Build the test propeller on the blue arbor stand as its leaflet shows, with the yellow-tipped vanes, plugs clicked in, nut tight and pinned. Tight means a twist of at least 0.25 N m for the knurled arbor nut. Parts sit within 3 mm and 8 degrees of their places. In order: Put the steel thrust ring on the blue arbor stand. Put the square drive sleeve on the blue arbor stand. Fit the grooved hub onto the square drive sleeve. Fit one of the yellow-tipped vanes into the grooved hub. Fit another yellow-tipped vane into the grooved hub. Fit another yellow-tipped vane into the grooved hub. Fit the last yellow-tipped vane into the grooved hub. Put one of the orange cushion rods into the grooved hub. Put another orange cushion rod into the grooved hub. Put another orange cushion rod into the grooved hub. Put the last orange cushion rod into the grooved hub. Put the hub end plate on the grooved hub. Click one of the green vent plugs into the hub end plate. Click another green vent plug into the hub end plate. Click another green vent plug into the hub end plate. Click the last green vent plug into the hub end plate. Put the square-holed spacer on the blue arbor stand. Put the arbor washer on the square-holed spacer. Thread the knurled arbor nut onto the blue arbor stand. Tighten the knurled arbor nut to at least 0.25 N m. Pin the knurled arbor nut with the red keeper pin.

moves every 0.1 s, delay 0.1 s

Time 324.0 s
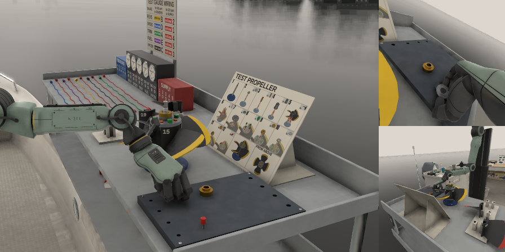C519 R494643506516598514572498431021t522528628i523582630m508553588r486548578e374582511

R500492500i501494499m500500496r500500497
R500483501t500503499i500495499m500500496r500500497
R499474503t500501500i500497500m500500496r500501497
R498468512500498500500m500500497
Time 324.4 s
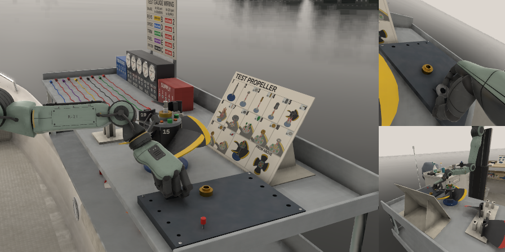C519 R494640506516598513572498431019t522529628i523582630m508553582r486548574e374582511

R497465525500495500500r500501498
R496465535500493500500t500502499i501496498r500501499
R495467540500492501500i501495498m500500499r500501498
R495468542500491501500t500503499m500501498r500501498
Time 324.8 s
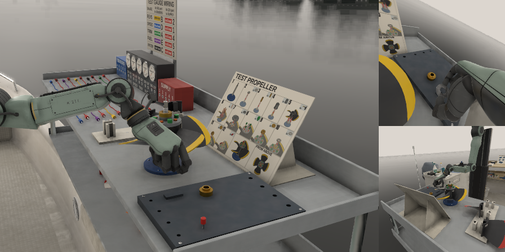C519 R492625516516598514576497435020t522529629i523583631m508553580r486550571e373582512

R495468543501491500500i501494498r500501498
R495469543501491501500t500504498m500501498r500501498
R495469543501491501500m500500498
R495468544501491500500
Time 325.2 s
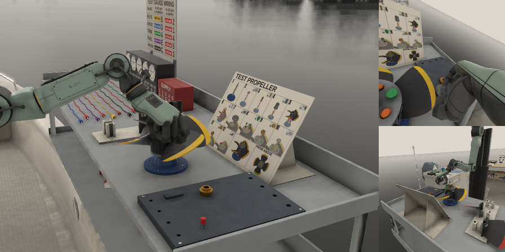C519 R489611534513598516584497445020t522529629i523582630m508554577r486551569e375581515

R495468544500491500500
R495468543500491501500
R495468543501491501500
R495474541501492501500
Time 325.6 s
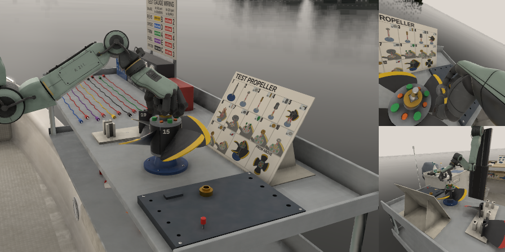C519 R487597553511598517590497457020t522530628i523582630m508554576r486551568e380580521

R495486536500492501500
R497498526501494501500
R499506512t500502499i500495499
R500508503i500496499
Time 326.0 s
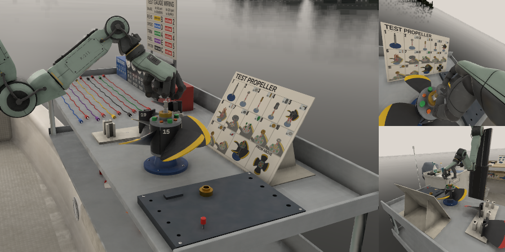C519 R485591568508598519594498467020t522530628i523582630m508554576r486551568e384578526

R500506499t500500499i500497499m500500501r500500501
Rm500499503r500499502
R500500500m500499504r500499503
Rt500501500m500499504r500499503
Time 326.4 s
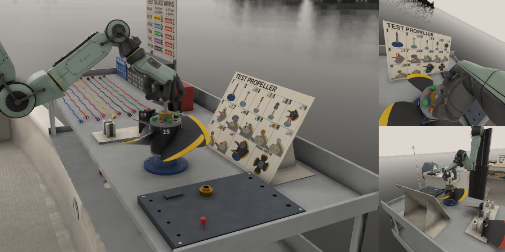C519 R485593569508598519594499467020t523529628i523583631m508553577r486551569e384578526

hold
R500500500
hold
hold
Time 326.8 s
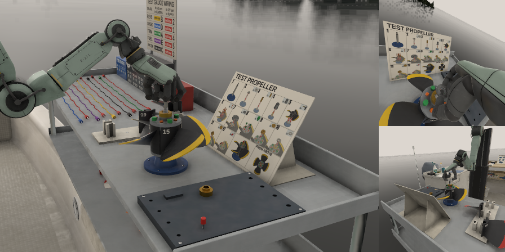C519 R485593569508598520594499467020t523529629i523582631m508552581r486550572e384578526

R501503500499500499500
R501506500
R500508500
R500510500
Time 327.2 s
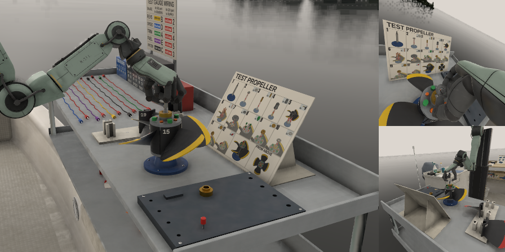C519 R485594569509598519594498467020t523529629i523582631m508552581r486550572e383578526

R500513500
R500515500
R500513500
R500509500
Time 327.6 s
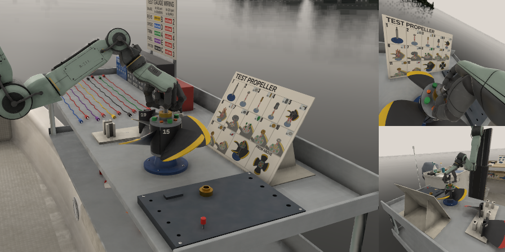C519 R485600569509598519594498467020t523529629i523582631m508552581r486550572e381579525

R500504500
hold
Rt500502500i501496499
Ri501495499m500501498r500500499
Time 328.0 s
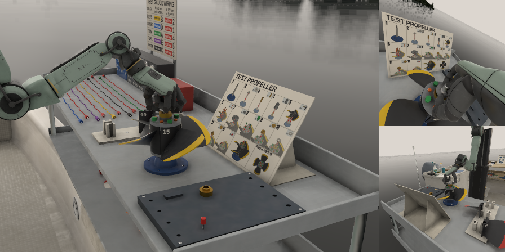C519 R485602569509598519594498467020t523529628i523583631m508552581r486550572e381579524

R501500500t500503499i501495498m500501497r500501498
Rr500501497
Rt499503499m500501497
Rr500501498
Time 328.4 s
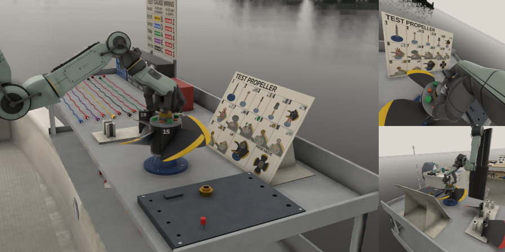C519 R485602569509598519594498467019t523530628i523581630m508553578r486551569e381579524

hold
hold
hold
hold
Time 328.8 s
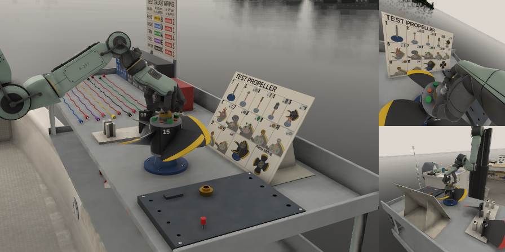C519 R485602569509598519594498467019t522530628i523581630m508554576r486552568e381579525

Rt500503499i500496499
R500501500t500502500i500498500
R499502500t500499500i501500500
Ri500501500
R500503500t500498500
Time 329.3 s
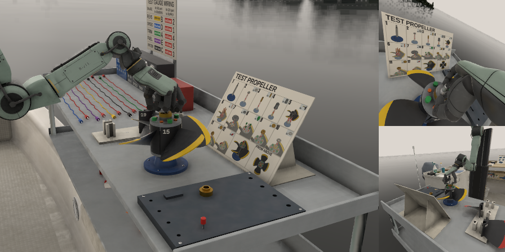C519 R485602569509598519594498467019t523530629i523582630m508554576r486552568e381579524

R500502500i500501499
Rt500497501i500501500
Rt499493502i499506500m500500501r500499501
Rt499491502i499507500m500499506r500498505
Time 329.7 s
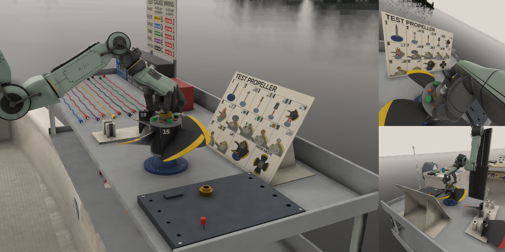C519 R485602569509598519594498467021t523529628i523583630m508554576r486552568e381579524

Rt498491502i499505500m500500507r500499506
Rt499496500m500500507r500499507
Rt500501499m500500506r500499506
Rm500499505r500498505
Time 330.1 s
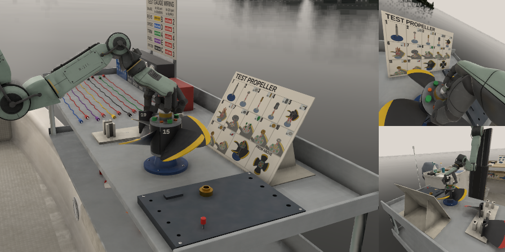C519 R485602569509598519594498467033t521520630i522589630m508554583r486550574e381579524

R500496500m500499504
R500490500t500501500
R500481500r500500501
R500472500m500500501
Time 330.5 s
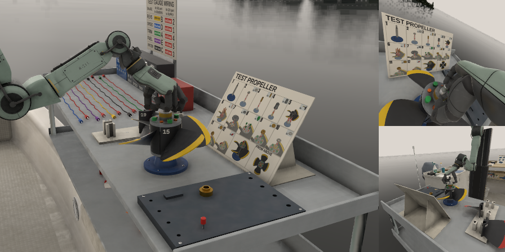C519 R485600569509598519594498467030t522522629i522589630m508553589r486548579e381579525

R500472500
R500480500
R500488500500500500500
hold
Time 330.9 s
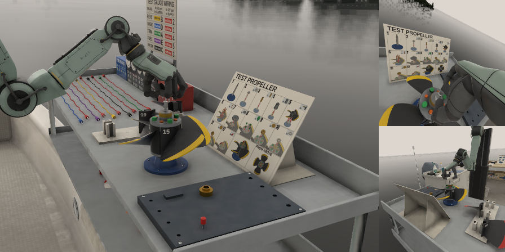C519 R485589569509598519594497467030t522523629i522589630m508553590r486548580e385578527

hold
hold
Rt500499501i500502503m500500501
Rt501494510i500510513m499502515
Rt500481519i503523520m498514540
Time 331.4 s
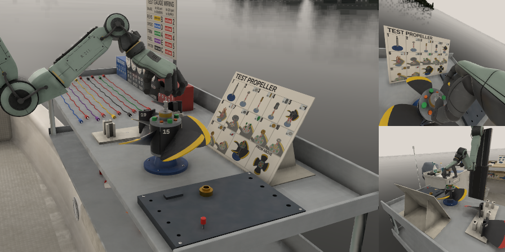C519 R485588569509598519594497467030t522523629i522590631m508553590r486548580e385577527

Rt500471517i504530515m499549555
Rt500472508i507519506m501562542
Rt498484501i507506501m502556519
Rt498494499i505503499m502531502
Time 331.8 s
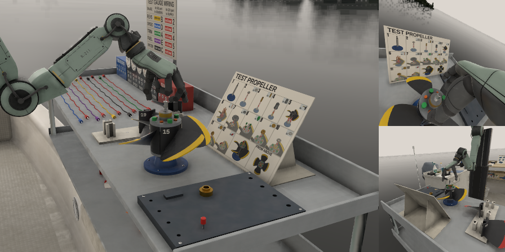C519 R485588569509598519594497467095t522494649i526622650m506594647r486548580e385577527

Rt498498499
Rm500505500
hold
hold
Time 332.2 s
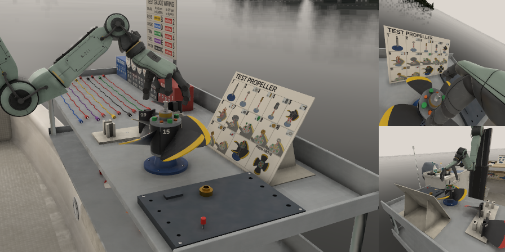C519 R485588569509598519594497467115t520488647i531625649m508625649r486548580e385577527

R503503495499498500500t500507501i500496501m500498500
R507507488499495500500t500510502i500492501m500495500
R512512479498492501500t500512501i500489501m500492500
R516517470497489501500t499511500i500489500m500490500
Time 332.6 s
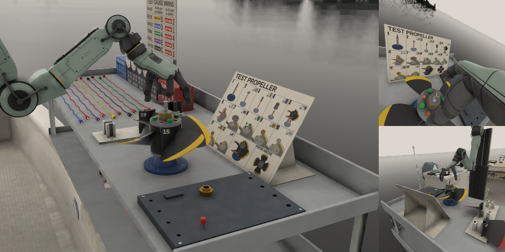C519 R486590567509598518596497471110t520493648i531621650m508624650r486548580e385578526

R519520465497487501500t499511500i500490500m500489500
R520521463497486500500t500511500i500490500m500489500
R520521462496486500500t500511500i500490500m500489500
R520522462496486500500t500511500i500489500m500489500
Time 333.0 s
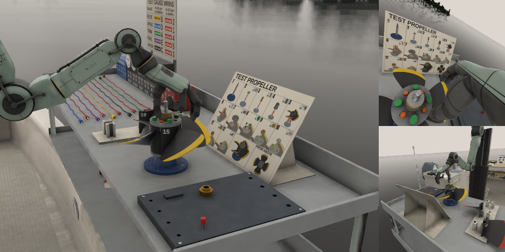C519 R494598552503599515599498490083t519507649i531607650m508611650r486548580e387578519

R520522463496486500500t500510500i500489500m500489500
R520522463496486499500t500503500i500495500m500489500
R520521463496486499500t500502500i500496500m500495500
R520521463496486499500t500502500i500497500m500495500
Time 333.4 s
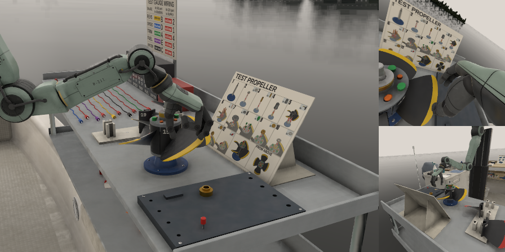C519 R503608536500600509599499512058t519519649i531594650m508597650r486548580e391577513

R519522463496485499500t500507499i500495499m500497499r500500499
R519522463496486499500t500499500i500499500m500499500r501500500
R518525466497488499500t500502500i500499500m500498500
R515529472497489499500t500498500i500501500m500499500r500500501
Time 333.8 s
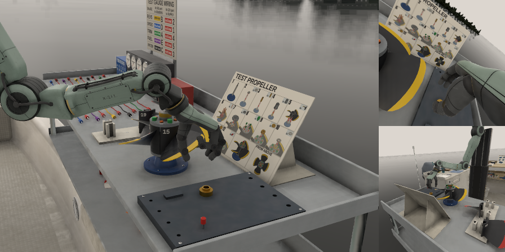C519 R512618519499600503594500534050t519522648i531590650m508592650r486548579e400573507

R508531483498493499500m500499500
R503530494t500499500
R500524500
R499517501
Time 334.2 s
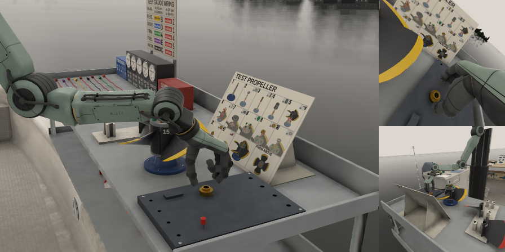C519 R516631510500600501590500544052t519521648i531591650m508591650r487548580e406570503

R499512501
R500508500
R500504500
hold
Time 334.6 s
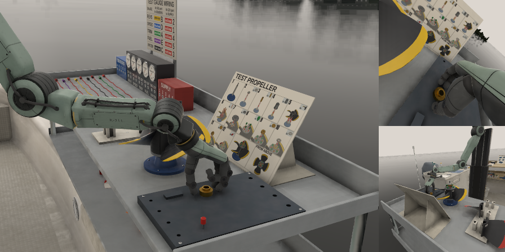C519 R516637511500600500590500544052t519520648i531591650m508592650r486548580e406570503

R499501500
hold
R500500500
hold
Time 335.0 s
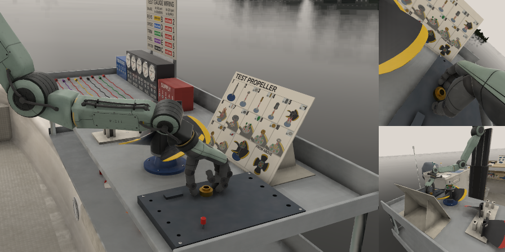C519 R516638511500600500590500544052t519520648i531591650m508592650r486548580e406570503

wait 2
Rt500503500i500497500m500497500
Rt500505500i500495500m500495500
hold
Rt500504500i500496500m500495500
Rt500503500i500496500m500495500
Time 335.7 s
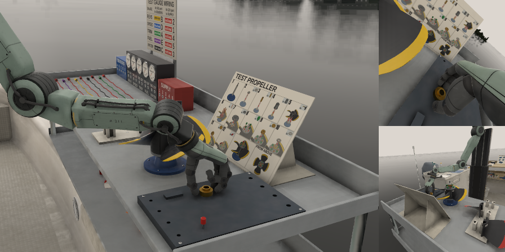C519 R516638511500600500590500544044t519524648i531587650m508587650r486548580e406570503

Rt500503500i500496500m500495500
Rt500504500i500496500m500495500
Rt500504500i500496500m500495500
Rt500504500i500496500m501500500
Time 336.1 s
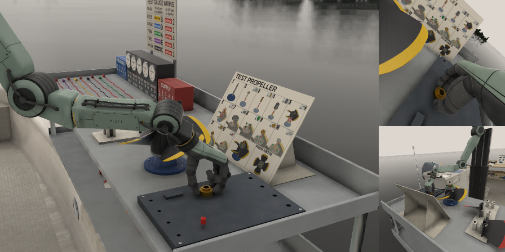C519 R516638511500600500590500544036t520528649i531582650m508582650r486548580e406570503

Rt500499500i500496500m500501500
Rt500502500i500499500m500497499
Rt500509498i499497499m500494498r500500497
Rt501511498m500494498r500500496
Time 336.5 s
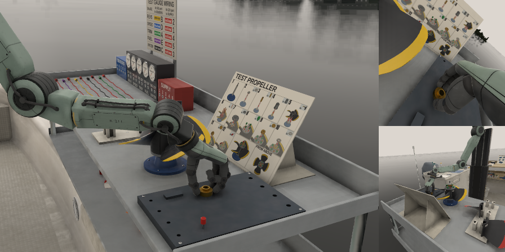C519 R516638511500600500590500544034t520528649i531580650m508581650r486548580e406570503

Rt501512497i499496499m500494498
R500496500t501512497r500500496
R500490500t501513497i500495499m500493498
R499480502500499500500t501512498r500500497
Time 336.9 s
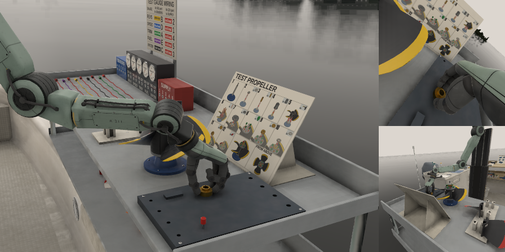C519 R516637511500600500590500544031t520530648i530580650m508580650r487548576e406570503

R498469504r500501497
R494463512500497500500i499494499r500501497
R487463525500493500500t501515496i499493498m499491497r500501497
R481465535500491501500t501517496r500501497
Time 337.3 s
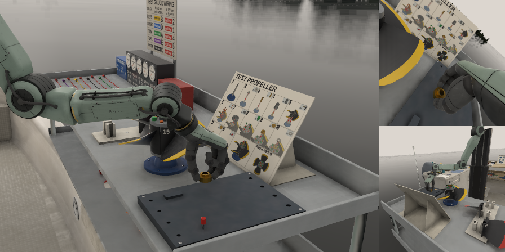C519 R515625513501600500589499546031t520530649i531579650m509580650r486549571e404571504

R479467539500490501500i499493498m499490497
R480467540500490501500t501517496r500501498
R480468539500490501500r500502498
R479468539501490501500
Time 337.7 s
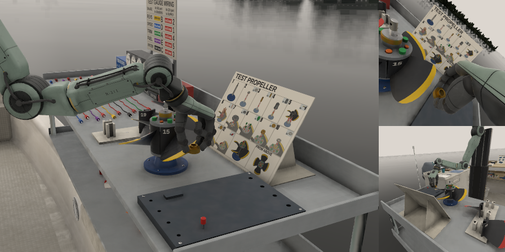C519 R506610529501600499582500558030t520531649i531579650m508580650r486550568e400573509

R479468539501490501500
R479467540500489501500
R480467540500489501500
R480468540501490501500
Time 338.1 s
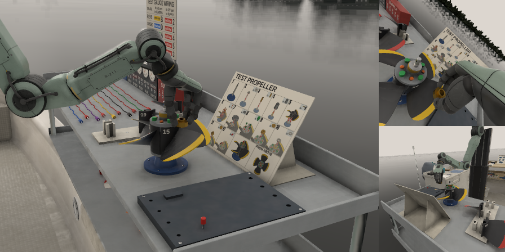C519 R497596546501600499572500570030t520531649i531579650m508580650r486552567e400573514

R479468539501490501500
R480474537501490501500
R482484534501491501500
R487496526500493501500
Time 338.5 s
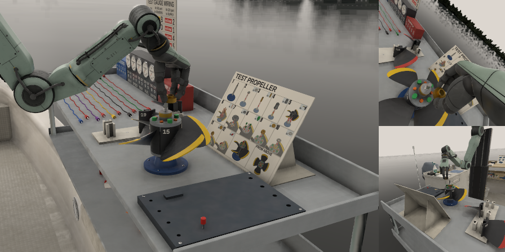C519 R488583562501600500561500579030t520531649i531579650m508580650r486552567e402572520

R494506512
R499509503
R500505500501500500500
R500501499
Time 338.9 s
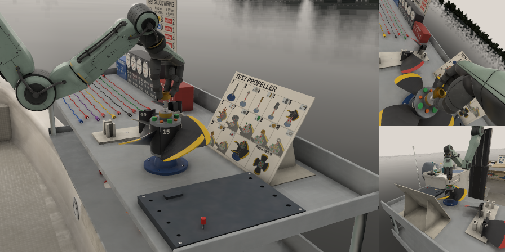C519 R484585569500600499556501583030t520531649i531579650m508580650r486552567e401572522

R500500500
hold
hold
hold
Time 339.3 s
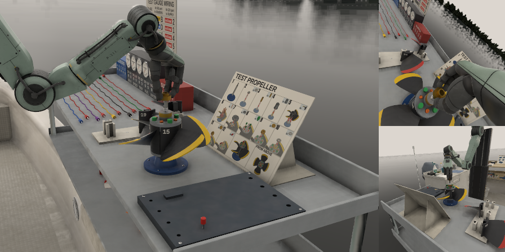C519 R485585569500600500556500583030t520531649i531579650m508580650r486552567e401572522

hold
R500503500500500499500
R500506501499500498500
R500510501
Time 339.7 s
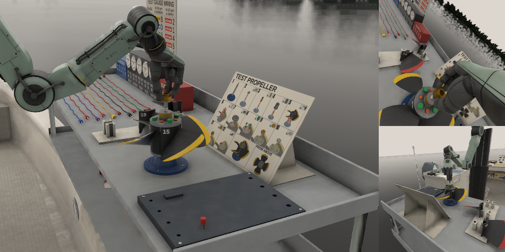C519 R485586569501600500556500583030t520531649i531579650m508580650r486552567e400572522

R500511500
R500510500
R500508500
R500506500
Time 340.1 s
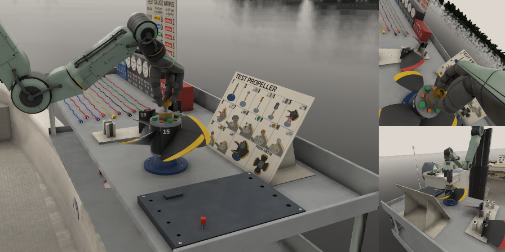C519 R485591569502600499556500583030t520531649i531579650m508580650r486552567e398573522

R499504500501503500500
R499502500501516500500
R500501500500531499500
R500500500500538499500
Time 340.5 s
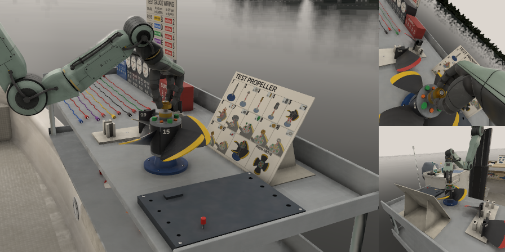C519 R485592569501600500569499572030t519531649i531579650m508580650r486552567e395575521

R499500500500538500500
R500501500500537500500
R500500500500526499500
R499500500500511499500
